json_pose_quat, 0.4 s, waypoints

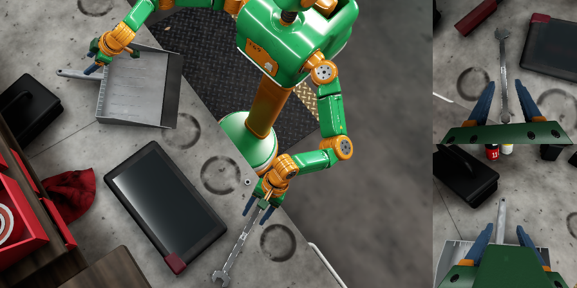R 517 -384 1132, 39 -47 -79, -75 -67 2, 53. L 483 323 1095, 47 14 -87, 29 -96 0, 45. Camera 722 304 2207, -27 -19 -94, -71 70 6
{"right": {"position": [0.517, -0.384, 1.132], "rotation": [0.140, 0.865, -0.384, 0.289], "gripper": 0.053}, "left": {"position": [0.483, 0.323, 1.095], "rotation": [0.037, -0.957, -0.143, -0.249], "gripper": 0.045}}

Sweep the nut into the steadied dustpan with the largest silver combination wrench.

{"right": {"position": [0.538, -0.391, 1.068], "rotation": [0.143, 0.863, -0.390, 0.288]}, "left": {"position": [0.538, 0.341, 1.028], "rotation": [0.034, -0.959, -0.129, -0.251]}}
